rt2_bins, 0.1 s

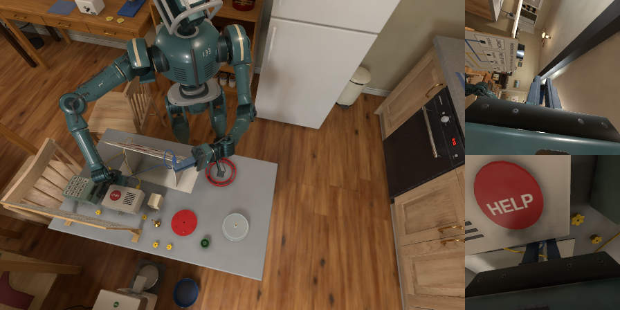R 382 -467 34, -21 10 -97, -47 -88 1, 15. L 583 -153 441, 30 -93 23, 1 24 97, 11. Base. Camera 951 -93 1151, -45 17 -88, 28 96 4

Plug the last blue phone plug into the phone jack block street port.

0 130 127 128 128 128 128 255 128 128 128 128 128 128 255 128 128 128
